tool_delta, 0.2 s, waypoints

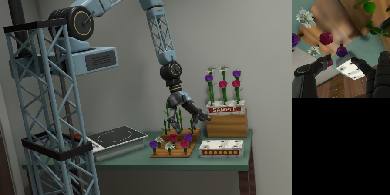R 121 548 1746, 14 97 -21, 90 -3 44, 60, tips 0 -43 176, 30 118 163, 0 40 178, -30 118 163. Camera 666, -3 21 98, 99 13 0

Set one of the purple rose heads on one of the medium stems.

R500500501500500500499t500500500i500503497m500500500r500503497
